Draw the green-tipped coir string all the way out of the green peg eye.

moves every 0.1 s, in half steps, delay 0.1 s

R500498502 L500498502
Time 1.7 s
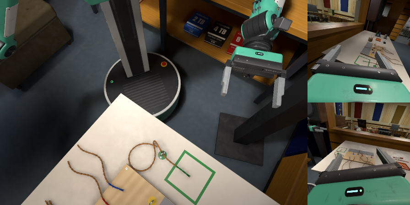C566 R380587267588507453457471415110e339628374 L549604296471507405404499529110e606607432

L496500501502498500500
L489502502504496501493
L476508499509494504500
L462512496517490507494
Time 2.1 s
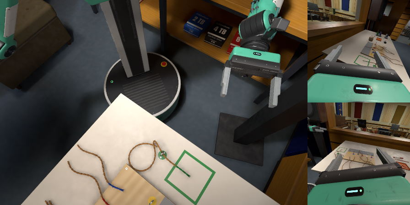C566 R380587267588507453457471415110e339628374 L547604296473509404404498527103e605608431

L450516494523486509500
L442522494529482510493
L438524494531480510500
L436526493530480512493e440558425
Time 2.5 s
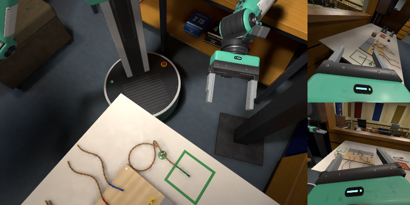C566 R380587267588507453457471415110e339628374 L534609294484527405402486513090e598618418

L436526493528482512500e432558423
L436526493529482510494e430550421
L438528494531480510500e426542420
L438528494531480510493e420536421
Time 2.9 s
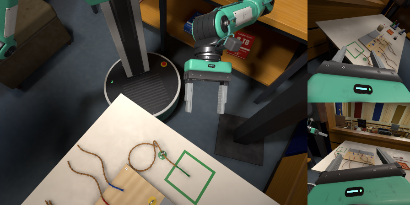C566 R380587267588507453457471415110e339628374 L520616292494547412403477495077e583629401

L438532494531480510500
L440532494531480510494
L440534494531482510500
L442536492528482512493
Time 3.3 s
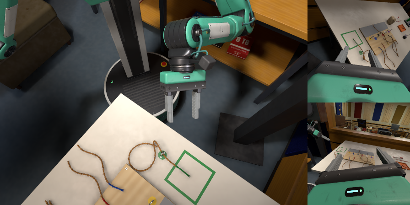C566 R380587267588507453457471415110e339628374 L507623290501565424407473476064e565634386

L445538491528480512500
L447542491531480510493
L451546490531482510500e420508461
L458550485528482512496
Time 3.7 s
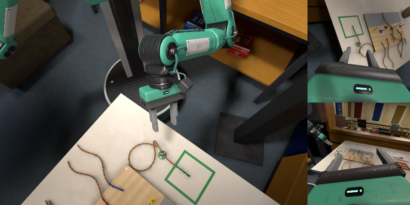C566 R380587267588507453457471415110e339628374 L496631288505579439413473459050e552636378

L468548485527482509500
L480542488521486508500
L491532492515490507500
L498520498509494504500
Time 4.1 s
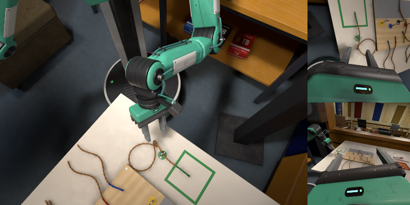C566 R380587267588507453457471415110e339628374 L490642284505589455420476445046e540636373

L502508500
L502502500
L502500502500500500500
hold
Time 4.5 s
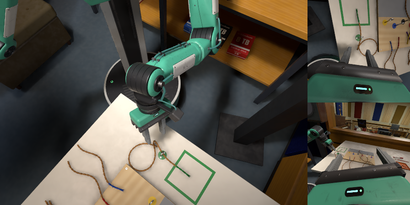C566 R380587267588507453457471415110e339628374 L490644284505591458421477442046e538636372

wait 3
L502496502
hold
hold
L502500502
L502506498
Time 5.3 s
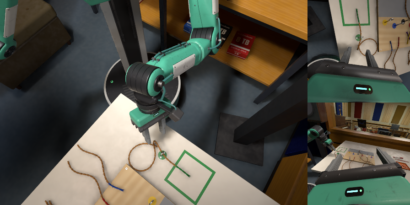C566 R380587267588507453457471415110e339629374 L490643284505591458421477442046e538636372

L503516495
L504528489
L505534487
L505534487
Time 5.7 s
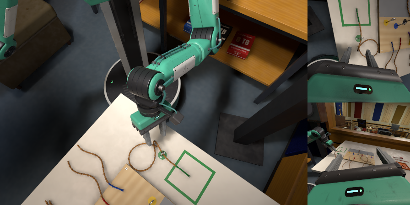C566 R380587267588507453457471415110e339629374 L491648282505591458421478442046e538637373

L504530489
L502522490e491504502
L501512496
hold
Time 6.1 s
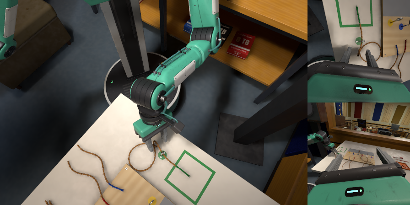C566 R380587267588507453457471415110e339629374 L491654279505591458422477442046e538637374

hold
L502498502500500500460
L502498500500500500460
L502498500500500500466
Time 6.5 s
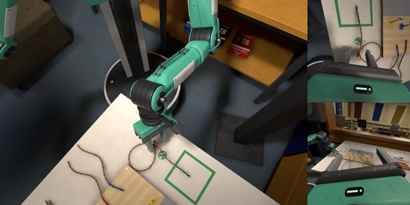C566 R380587267588507453457471415110e339629374 L491655279505591458422477442034e538638374

L502498502
hold
hold
hold
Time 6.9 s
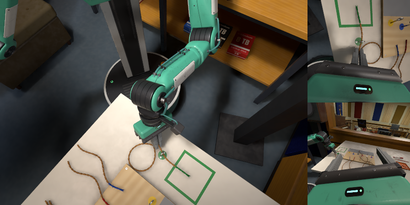C566 R380587267588507453457471415110e339629374 L491655279505591458422477442004e538637374

L496498507
L489498514
L477498524502500502500
L467498534
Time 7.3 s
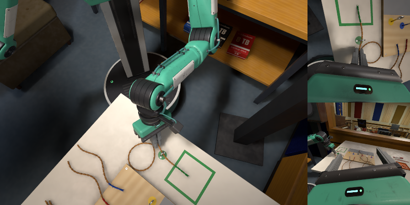C566 R380587267588507453457471415110e339629374 L490655280505591458421478442004e537638374

L457498542501500504500
L449500549503502505500
L449500549
L449498549504502503500e468512518
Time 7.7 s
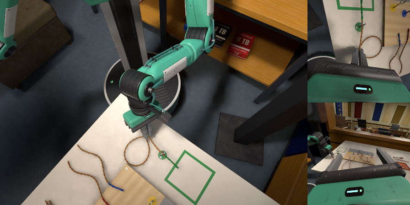C566 R380587267588507453457471415110e339629374 L481655288502591460422476442004e533640378

L449500549503500505500
L449498549503500505500
L451500549504502503500
L451500549504502503500
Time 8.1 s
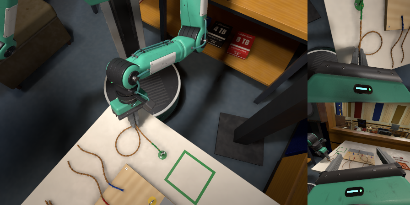C566 R380587267588507453457471415110e339628374 L470655299500592462422476442004e527643382

L454502546504500503500
L461502539504500503500
L474500527502502502500
L484500517
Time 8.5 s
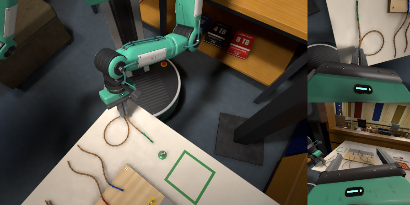C566 R380587267588507453457471415110e339628374 L459655309497593464422476442004e522645386

L492500509
hold
hold
hold
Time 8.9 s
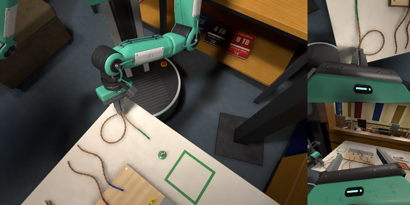C566 R380587267588507453457471415110e339628374 L458656310497593464422475443004e521645386

L502498502500500502532
hold
hold
hold
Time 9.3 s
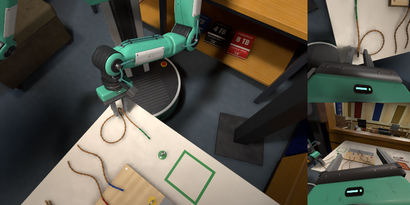C566 R380587267588507453457471415110e339628374 L458655310496593464422475443036e521645386

L501492504e492500500
L501480506e488498498
L502456511500500500540
L503426515500500500540
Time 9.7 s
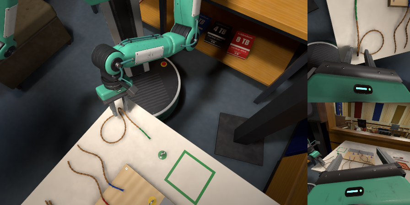C566 R380587267588507453457471415110e339628374 L458654310496593464422475443036e520645387

L503418517500500500540
L502430513500500500540e503478454
L500442510500498500533e554452415
L502448509e588426387
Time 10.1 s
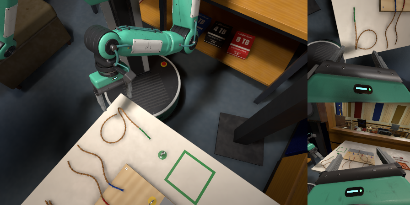C566 R380587267588507453457471415110e339628374 L458639313496593464422475443099e519642380

L506456509e577424401
L504464509e551438429
L500478508e524464462
hold
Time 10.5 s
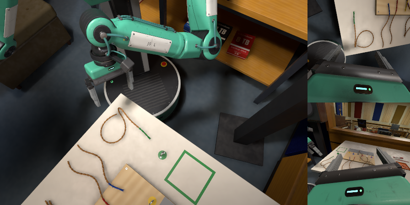C566 R380587267588507453457471415110e339628374 L459629315497593464422475442110e534628360

L502498502
hold
hold
hold
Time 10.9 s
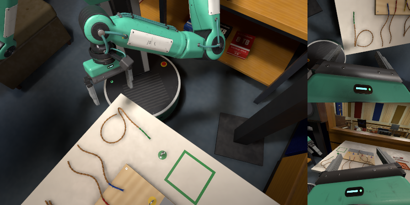C566 R380587267588507453457471415110e339628374 L458628315496593464422475442110e535626359

hold
hold
hold
hold
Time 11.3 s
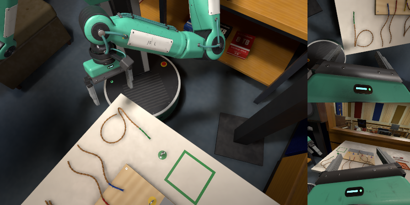C566 R380587267588507453457471415110e339628374 L458629315496593464422475442110e535626359

hold
hold
hold
hold
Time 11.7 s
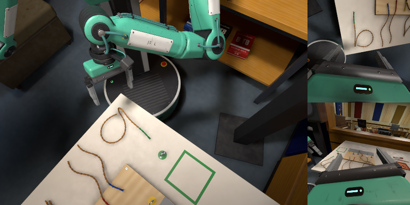C566 R380587267588507453457471415110e339628374 L458629315496593464422475442110e535626359

done
